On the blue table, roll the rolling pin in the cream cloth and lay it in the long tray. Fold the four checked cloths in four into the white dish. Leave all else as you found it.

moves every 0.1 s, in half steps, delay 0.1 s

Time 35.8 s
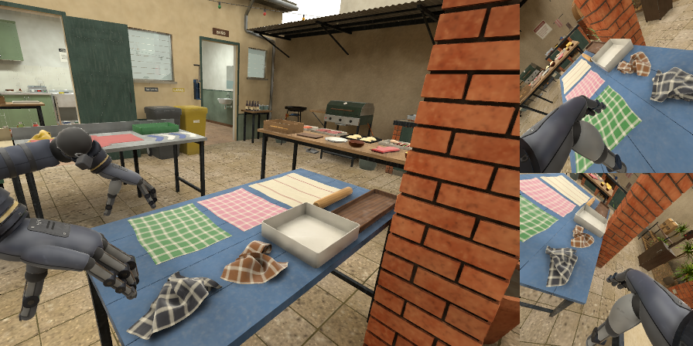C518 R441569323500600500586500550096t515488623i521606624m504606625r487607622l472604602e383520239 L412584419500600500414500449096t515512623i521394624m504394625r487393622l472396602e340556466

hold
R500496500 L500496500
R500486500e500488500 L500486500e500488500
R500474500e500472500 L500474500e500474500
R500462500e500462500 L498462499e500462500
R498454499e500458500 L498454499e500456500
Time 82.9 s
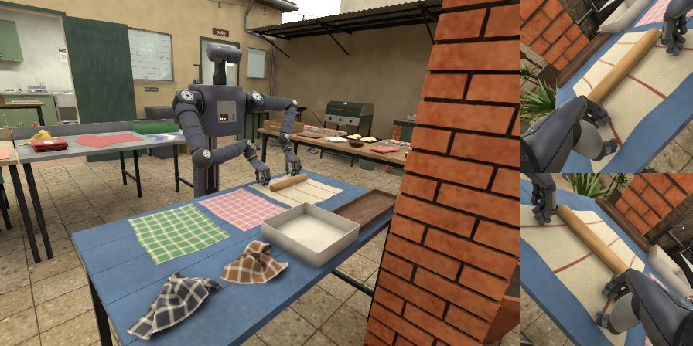C518 R510625589503600498584496446030t515524624i521570625m504570625r488571622l472573609e438581538 L553624629502600497448504586031t515476624i521430626m504430626r488429622l472427609e556530715

Rt500499501
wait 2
Rt501499500 L501502498
R499506497499500502500 L501504498
R499506497501500503500 L500504500501500503500
R501504498503500503500 L500506500503500503500
R501504498500500504500t500498501 L503504499503500503500
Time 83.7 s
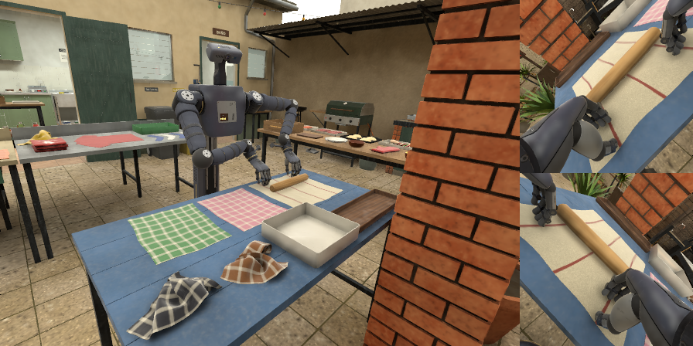C518 R510626589501600500584499446030t515524624i521570625m504570625r488571622l472573609e438580538 L553625629501600498448502586031t515476624i521430626m504430626r488429622l472427609e556530714

R500504500501500503500 L501502498
R498506499 L500502500502500501500
R498506499 L500504500
hold
Rt500498500 Lm500499500
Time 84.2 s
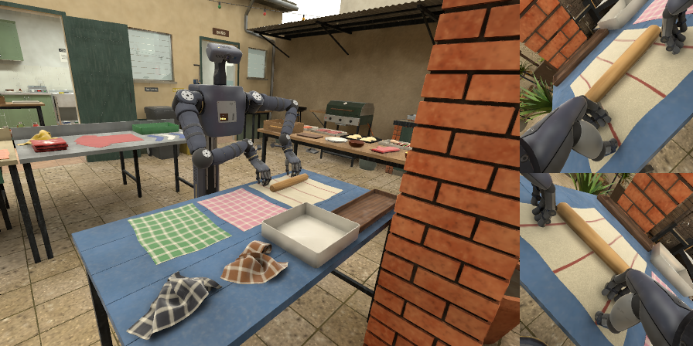C518 R510626589500600500584500446030t515524624i521570625m504569625r488571622l472573609e439580538 L553625629500600500448500586031t515476624i521430625m504430625r488429622l472427609e556531714

hold
hold
Rt500498500 L500504500
Rm500501500
Lt501500500
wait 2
Rt500503500i500496500m500496500r500495500l500495500 L500506500t500495500i500505500m500505500r500506500l500505500
Rt500504500
Ri500496500m500495500r500495500l500495500 L500504500t500495500i500506500m500505500r500506499l500505500
R500508500t500504500i500495500m500495500r500495500l500495500 Lt500495500i500506500m500505500r500506500l500505500
Rt500504500m500495500r500495500l500495500 Lt500495500i500506500m500505500r500505500l500505500
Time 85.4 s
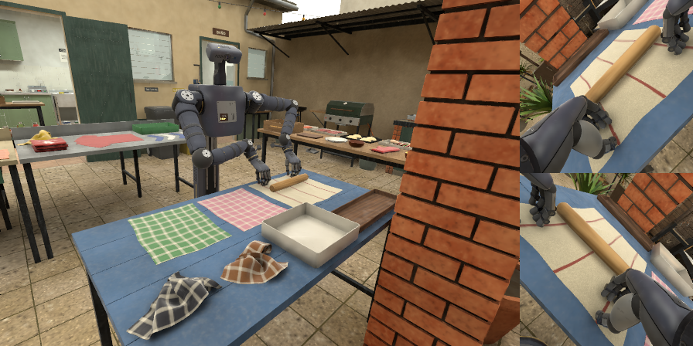C518 R510626589500600500584500446024t515526624i521566626m504565625r488564622l472566609e439580538 L553625628500600499448501586021t515471624i521435626m504436625r488437622l472434609e557531714

R498506499499500502500t500505500i500495500m500495500r500494500l500494500 L499506502t500496500i500507500m500505500r500505500l500505500
Rt500506500i500494500m500495500r500494500l500494500 Lt500495500i500507500m500505500r500506500l500505500
Rt500505500i500494500m500495500r500494500l500494500 Lt500495500i500508499m500505500r500505500l500505500
Rt500505500i500493499m500495500r500494500l500494500 Lt500495500i500504499m500505500r500506500l500505500
Rt500505500i500492499m500495500r500494500l501494500 L500506504t500495500m500505500r500506500l501505500
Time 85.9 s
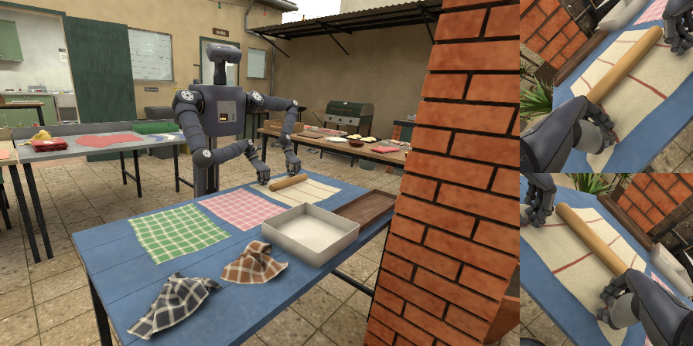C518 R510626589500600500584500446009t515533625i521559626m504556625r487554622l472556610e439580538 L553625628500600499448501586005t515463625i521443626m504445626r488447622l472443609e557531714

R497508501t500505500i500492499m500495500r500494500l501494500 Lt500495500m500506500r500506500l501505500
Rt500506500m500495500r500494500l500494500 Lt500494500m500506500r500506500l500505500
R498508499t500506500i499493499m500495500 Lt500494500m500506500l500505500
Rt500507500i499493499m500494500 Lt500493499l500504500
Rt500508500i500494499 Lt500495499i500503500m500502499
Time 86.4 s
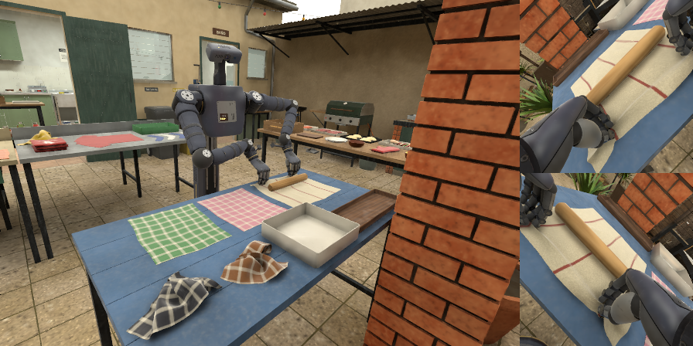C518 R510625589500600500584500446000t515537626i521552626m504549626r487547622l472549610e439580538 L553625628500600499448501586000t515460626i521443626m504450627r488453622l472450609e557531714

R499508497t500507499i500497499m500498499 Lt502481492i499511496m501507496
Rt502522492i499488496m501493497 Lt504466483i499518492m501511494l500501500
R498508499t504539483i497480491m501489494 Lt505458475i498523489m501514492
Rt506548474i496475487m501486492 Li498522490
R499506497t506546475i496475487 Lt504460476
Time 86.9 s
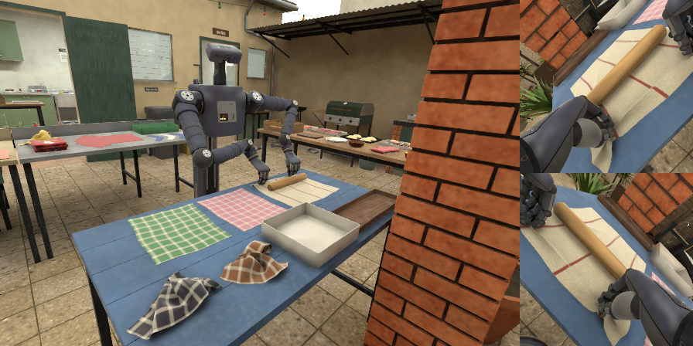C518 R510625589500600500584500446000t514542626i523551626m503549626r487547622l472549610e439580539 L553625629500600499448500586000t516457625i522444626m505454624r488454622l472451609e556531714

Rm502487492
R499508497 Li499523489
hold
hold
Lm500506497
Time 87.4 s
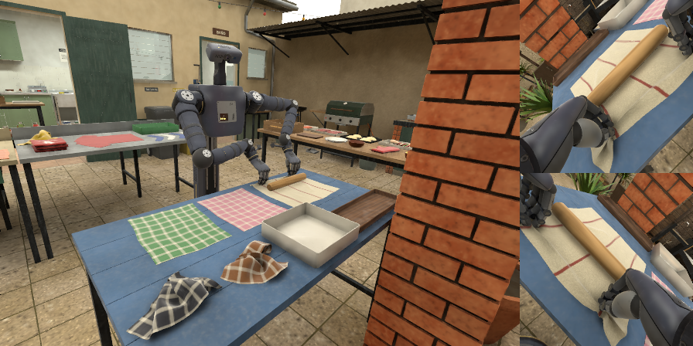C518 R510625589500600500584500446000t514543625i522551626m504549626r487547622l472549610e439580539 L553625629500600499448501586000t518456624i522443626m505462620r488454622l472451609e556531714

L500506500
R499510497
hold
R499508497
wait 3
L500504500
hold
hold
L500506500
hold
R499510497
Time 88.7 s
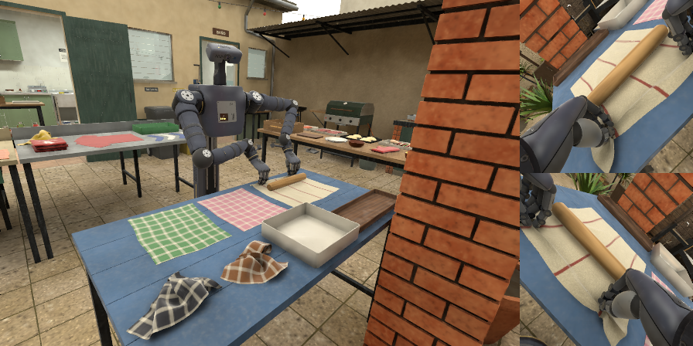C518 R510625589500600500584500446000t514543625i522551626m504549626r487547622l472549610e439580539 L553625629500600499448501586000t518456624i522442626m505463620r488454622l472451609e556531714

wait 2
R499506497 L502504501
R500504496 L503500499
R502498494 L503494497t503462477
R502490494 L504486495
R503480493 L506480496
R507474490 L509476495502500501500
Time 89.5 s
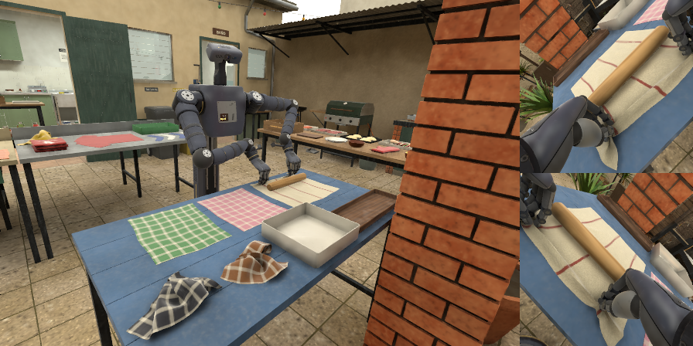C518 R511624588500600500584500446000t513543625i522551626m504550626r487547622l472549610e439580538 L554623628500600500448500586000t517451623i523440627m505463620r488454622l472451609e556530715

R509474489 L510474491
R509474489 L511474489t503469480
R509474489 L511474489
R509476489 L511476489
R509480489 L510480491
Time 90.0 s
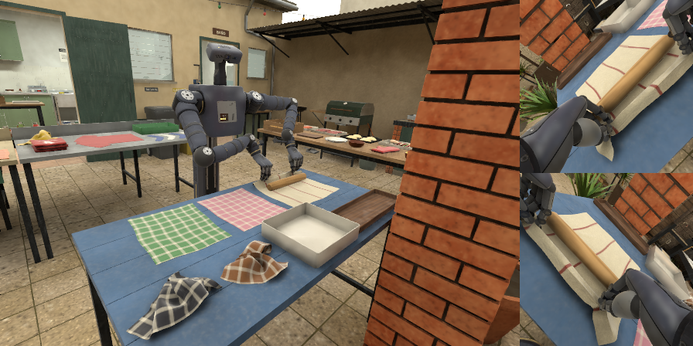C518 R513616585500600500584500446000t513543625i522551626m504550626r487547622l472549610e441577536 L556616625499600501448499586000t517449622i523439627m505462620r488454622l472451609e556528716

R508486491 L509484493
R505490493e507488494 L507490494
R502494496 L503494497
L503498499
hold
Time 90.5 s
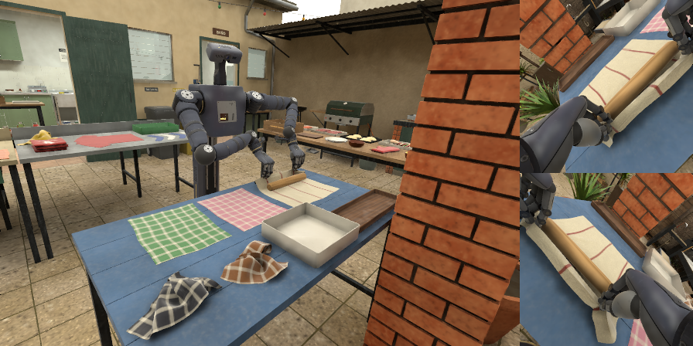C518 R515613584500600500584500446000t513543625i522551626m504550626r487547622l472549610e442575535 L558613624499600500448499586000t516448622i524439627m505462620r488454622l472451609e556527716

hold
hold
R502498496 L503498499
R502496494 L503496497
R505494493499500502500 L507494494
R508490491501500503500 L509492493502500501500
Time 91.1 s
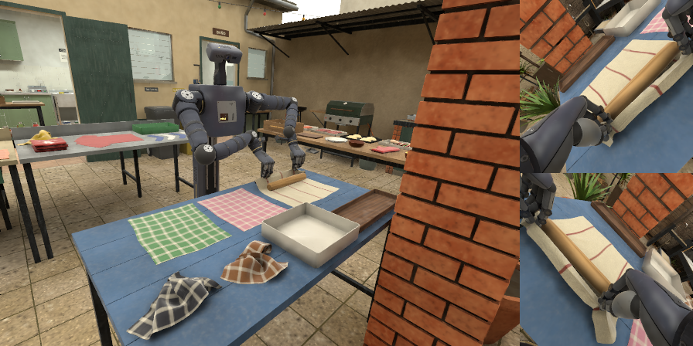C518 R515613583499600500584501446000t513543625i522551626m504550626r487547622l472549610e443574535 L558612623499600500448499586000t516448622i524439627m505462620r488454622l472451609e556527715

R512486488 L513488490504500502500
R513486484501500503500 L515486485504500502500
R514488482503500503500 L516488483504500502500
R515490480503500503500 L518492484504500502500
R518494479504500506500 L519496482504500502500
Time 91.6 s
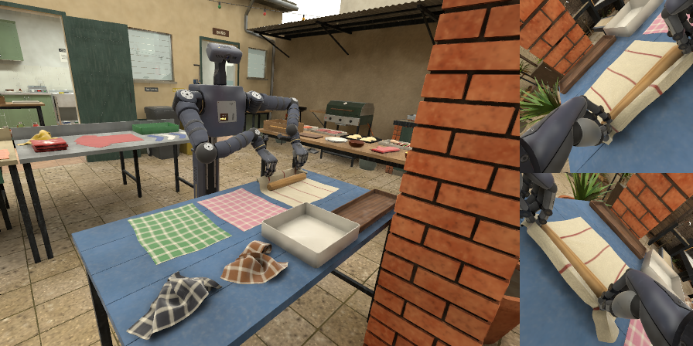C518 R519609579497600502584504446000t513543625i522551626m504550626r487547622l472549610e444572533 L562609619498600504449495586000t516448622i524439627m505462620r488454622l472451609e558529713

R518498479503500508500 L519498482507500503500
R518500479503500508500 L520500483509500504500
R518502479505500509500 L521500481508500506500
R518502477505500509500 L520500478508500506500
R518500477505502509500 L520500478509500504500
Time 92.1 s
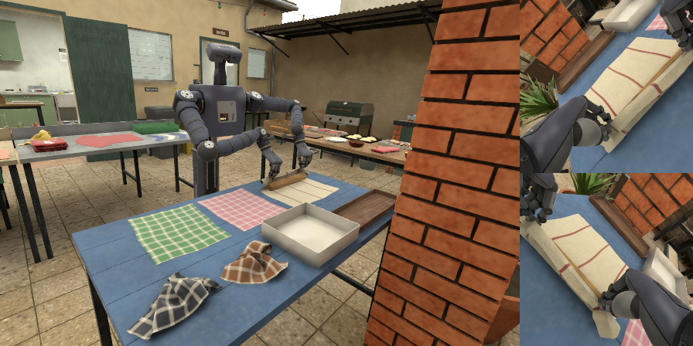C518 R524609574489599507583513446000t513544625i522551626m504550626r487547622l472549610e446569533 L567609614493599511449487585000t516448621i524439627m505462620r488454622l472451609e562532706

R520500478505500509500 L521500481509498504500
R520500478505500509500e514484497 L521500481508498506500
R518502479505500509500 L521502481508500506500
R518502479505500509500 L519504480509500504500
R518504479505500509500 L519504480509500504500
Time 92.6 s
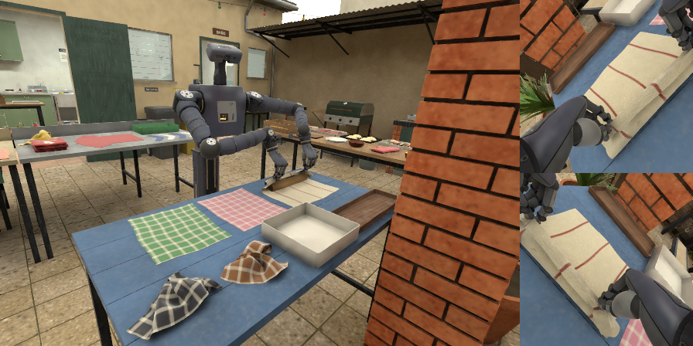C518 R529609568481597512582523447000t513544625i522551626m504550626r487547622l472549610e450566533 L572609608488597520450477584000t516448621i524439627m505462620r488454622l472451609e565536698

R518508479505500509500 L521506481509500504500
R518510479505500509500 L521510481509500504500
R518512479505500509500 L519512482508500506500t504471481
R518514479505500509500 L519514482508500506500e511506463
R517514481505500509500 L519514482507500503500
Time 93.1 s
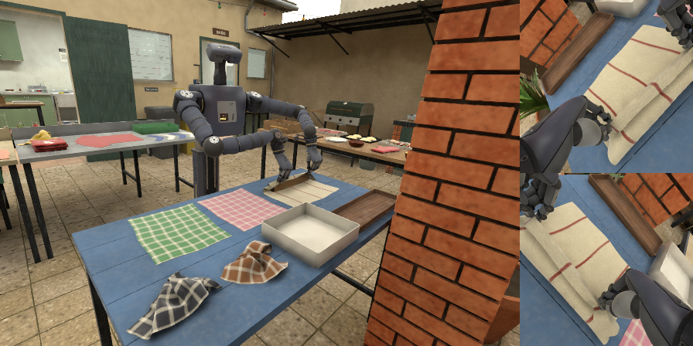C518 R533611564474595517580531449000t513544625i522551626m504550627r487547622l472549610e453564535 L576611604484595527452469582000t516448621i524439627m505462620r488454622l472451609e569539688

R514514482503500508500 L517514485507500503500
R511516483504500506500 L514516487507498503500
R513518484504500506500 L514518487507498503500
R513520484504500506500 L514520487507500503500
R510518487504500506500 L513520490506500502500
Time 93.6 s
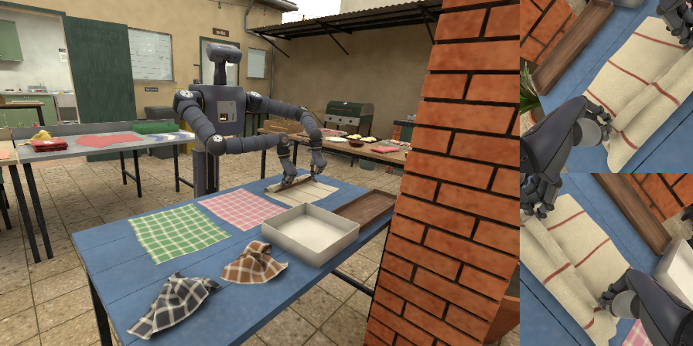C518 R537615560467592521578539450000t513544625i522551626m504550627r487547622l472549610e457564537 L580615600480592533453461579000t516448621i524439627m505462620r488454622l472451609e570542680

R507516490502500505500 L509516493504500502500
R503512493 L506512496504500502500
R502506496
R499504497 L502504501
R499502497499500502500
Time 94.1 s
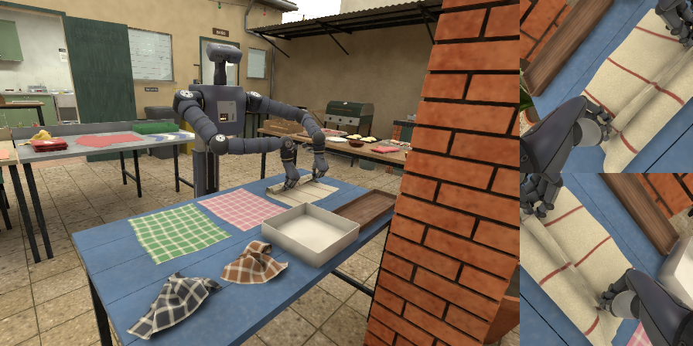C518 R539618558465591522577542451000t513544625i522551626m504550627r487547622l472549610e459564539 L582618598478591536454458578000t516448621i524439627m505462620r488454622l472451609e570543677

hold
hold
hold
hold
R498502499 L502502501
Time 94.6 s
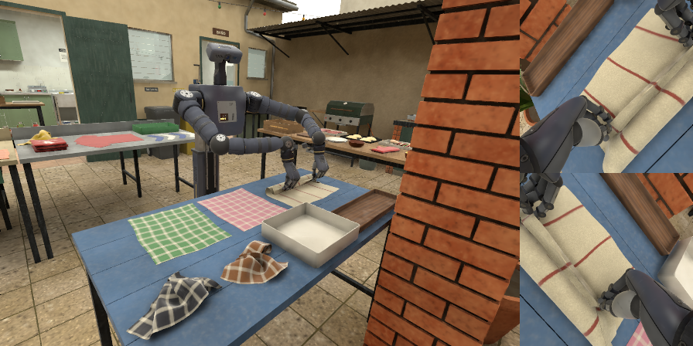C518 R539618558464591522576542451000t513544625i522551626m504550627r487547622l472549610e459563539 L582618598478591536454458578000t516448621i524439627m505462620r488454622l472451609e570543677

R498504499 L502504501
R499508497502500501500 L502506501502500501500
R499510497501502503500 L502508501
R499512497503502503500 L503512499504498500500
R499514497503500503500 L504514500
R500512496 L504512500502500501500
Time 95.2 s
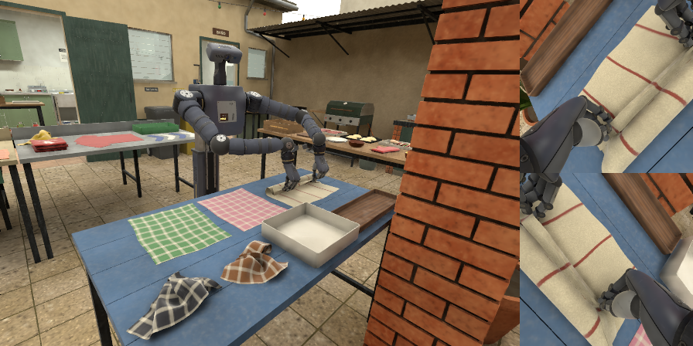C518 R539620558463590524575544451000t513544625i522551626m504550627r487547622l472549610e460564540 L582620597478590538453456577000t516448621i524439627m505462620r488454622l472451609e570544674

R500510496501500503500 L503510499502500501500
R499508497
R498504499499500502500 L502504501
L502502501502500501500
R499502497 L501502503
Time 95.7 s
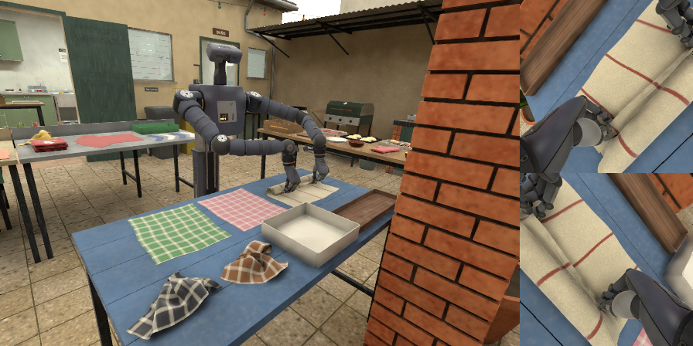C518 R540622557462589525575545451000t513544625i522551626m504550627r487547622l472549610e460564541 L582622597477589539454455576000t516448621i524439627m505462620r488454622l472451609e570545673

hold
hold
Lm500501499
Rt506534482i497480490m501490494r500503500l500503500 L502500501t503478486i496524490m500497500r500497500l500497500
Rt503512494i499496497m500502498r500508500l499508501 Lt501499497i497510495m499485504r499489501l499490501
Rt502488499i499512500m500512500r500517500l500517500 Lt499521503i497498498m499473507r499482500l499484501
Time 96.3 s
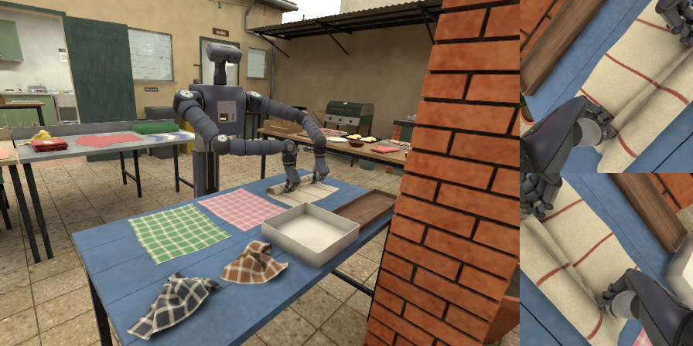C518 R540622557462589525575545451000t513545624i522553626m504553626r487553622l471555610e460564541 L582622597476589539454454576000t516448620i523438626m505458619r487446622l472445610e570545673

Rt501481500i499515500m500515499r500513500 Lt499526504i497494499m499477506r500486500l500484500
Rt502479500i499515499m500514499r500508499l501508499 L502500501t498529504i498494499m500484503r501492499
Rt500488500i500507499m500506499r500506500l501506499 Lt499512501i500496500m500493500r501495499l501495499
Rt500497500i500501500 Lt500502500m500496500
Rl500503500 Lr500498500
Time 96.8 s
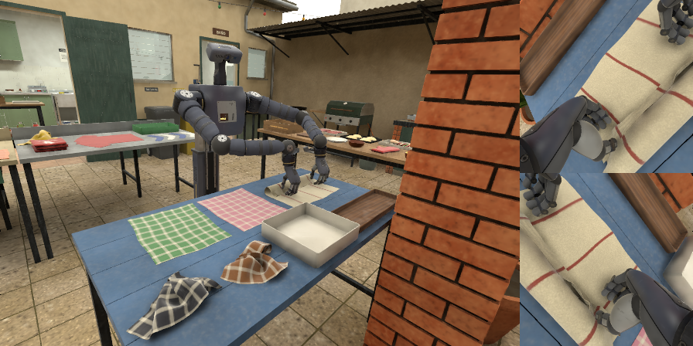C518 R539622557462589525575546451028t515525624i521568625m504568625r487566622l473569609e460564541 L583622597477589539454454576027t515475624i521433625m504434625r488433621l472431609e570545673

R501500498t500502500r500501500
R502498496t500501500 L502498496
R504498495e504490495 L504498495
R506498496e507484494 L507498494
R504498495e505486493 L504498495
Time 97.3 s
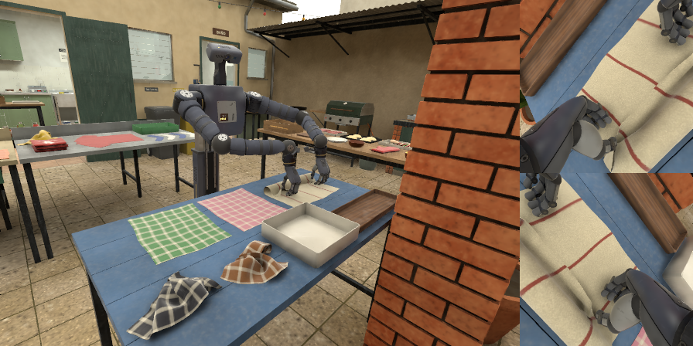C518 R541622556462589525575545451025t515526624i521567626m504567625r487567622l472570609e461562540 L584622596477589539454454576026t515473624i521433625m504433625r488433621l472431609e570545672

R504496495e504488495 L503498497499500497500
Re504488495 L502498496
L501498498
hold
hold
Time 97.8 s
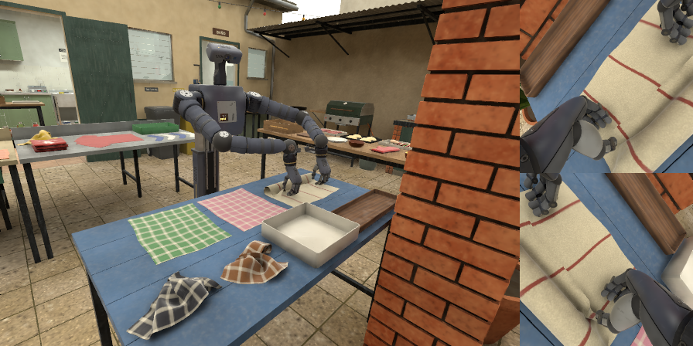C518 R541621555462589525575546451025t515526624i521567626m504567625r487567622l472570609e462560539 L584621596478589539453455576026t515473624i521433625m504433625r488433621l472431609e570545672

L500500500
R501498498 L500498500
R502496496 L501496498
R504492495499500497500 L502490494
R507484494 L506484492498500499500
R508478492499498497500e503482493 L506478492496500498500
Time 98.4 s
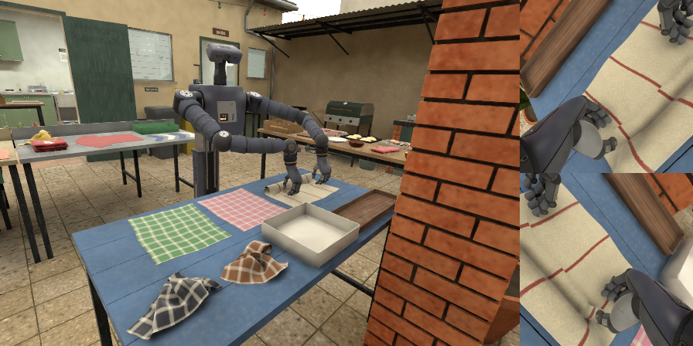C518 R542619554463590524575544451025t515526624i521567626m504567625r487567622l472570609e462559539 L585619595478590538453456577026t515473624i521433625m504433625r488433621l472431609e571545671

R508470492497498497500 L506472492496500498500
R508466492496500494500 L506466492494500498500
R504464495495500491500 L503464497491500496500
R498464499492500488500 L499464502487500495500
R493464506489500485500 L493464506484500491500
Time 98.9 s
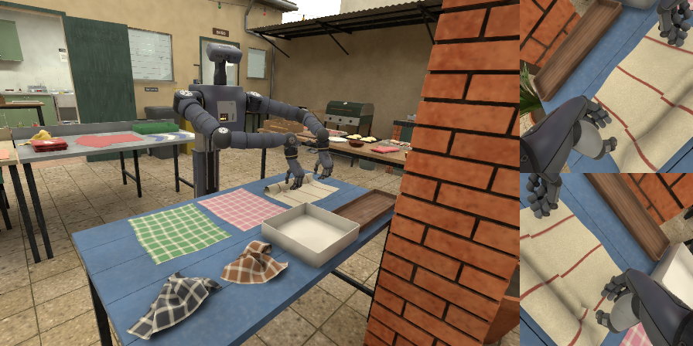C518 R544611553469593520578537450025t515526624i521567626m504567625r487567622l472570609e461555535 L586611593481593531452463580026t515473624i521433625m504433625r488433621l472431609e571541675

R489464511488500482500 L492464509483500489500
R486464512489500480500 L488464512481500488500
R486466513490500483500 L487466516482500490500
R486474513493500486500 L487472516486500492500
R488480512493500491500 L488480512490500493500
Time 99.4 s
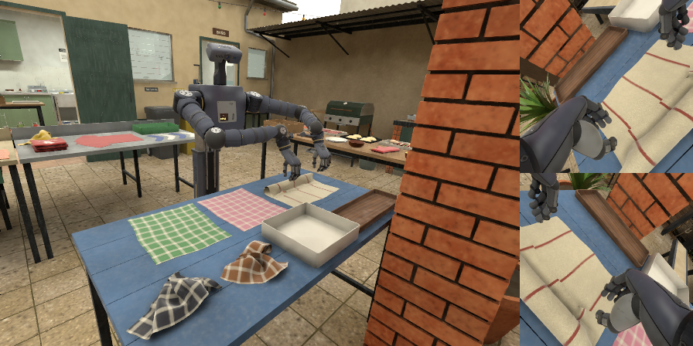C518 R541601556485598510583518447025t515526624i521567626m504567625r487567622l472570609e454555529 L584601596491598516449482584026t515473624i521433625m504433625r488433621l472431609e569537688

R492488508496500494500 L492488508493500497500
R496494505497500497500 L496494505496500498500
R497498503 L497498501
hold
hold
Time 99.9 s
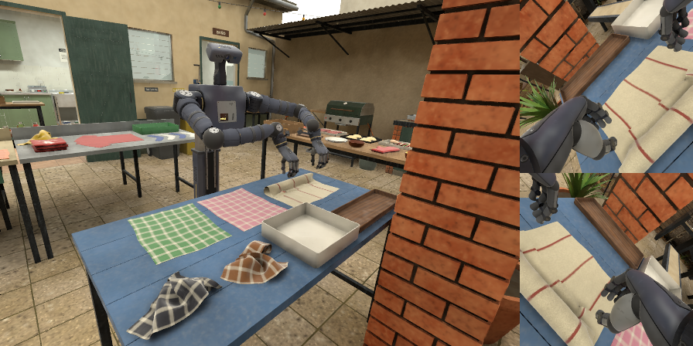C518 R540600557488599507583514446025t515526624i521567626m504567625r487567622l472570609e453555528 L583600597493599512449486585026t515473624i521433625m504433625r488433621l472431609e568536691

hold
Lt509495500i500491501m500497501
Lt535479494i501472500m500482504r499490502l499497500
Lt549461480i503446489m499450500r498468502l496487500
Lt539447464i505440475m500433487r496442490l490464491
Lt506443457i504459476m501443478r496444481l490457481
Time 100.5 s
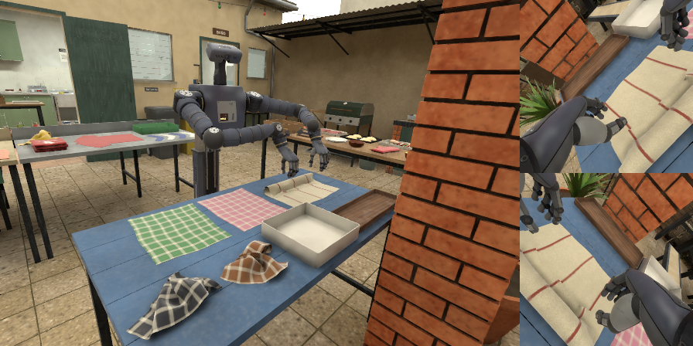C518 R540600557488599507583514446025t515526624i521567626m504567625r487567622l472570609e453555528 L583600597492599512449485585040t570426597i525370610m504372622r484385619l465404605e568536691

Lt490460468i502481485m501470482r497458475l493468482
Lt491482485i501492492l498485488
Lt492495498i500495495m500492492r500491491l499492492
Lt496498500l499495494
Rt509505501i500509501m500502501 Li500499499m500495495
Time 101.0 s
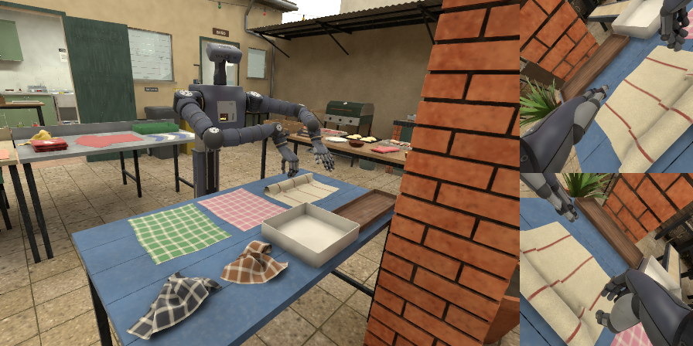C518 R540600557488599507583514446025t515526624i521567626m504567625r487567622l472570609e453555528 L583600597493599512449485585030t557397575i526356597m504349604r483355598l460379586e568536691

Rt535521494i502531499m500522505r499510502l499502500 Li500499498
Rt549539480i504553488m500545502r498532501l496513499
Rt539553464i505560474m500569485r496558490l492530494 Lt501500500i500500499
Rt506557457i504543474m501559475r497556481l490543483 Li500501501
Rt490539469i502520484m501532481r497542475l493534482
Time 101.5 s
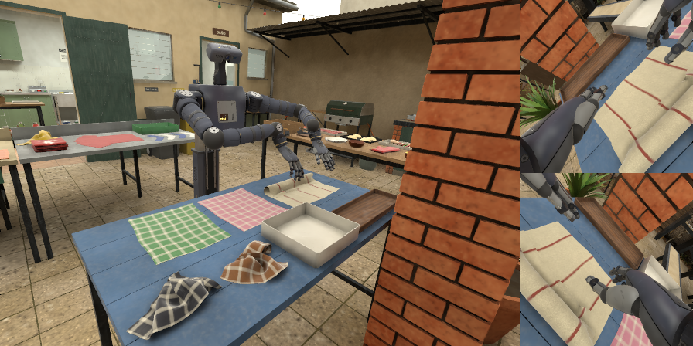C518 R540600557488599507583514446039t570584590i526636604m504639616r484624615l464601603e453555528 L583600597492599512449485585030t557397575i526356596m504347602r483355597l460377585e568536691

Rt487520484i501507492m500511491
Rt493506496m500506493l499506494 Lt499499500
Rt497502499i500502498l500503496
R499502502501500498500t498501501m500503496l500503496 L497500501498500499500t499500500
R498504506500500496500t499500501l499503496 L492502503494500498500t498499500
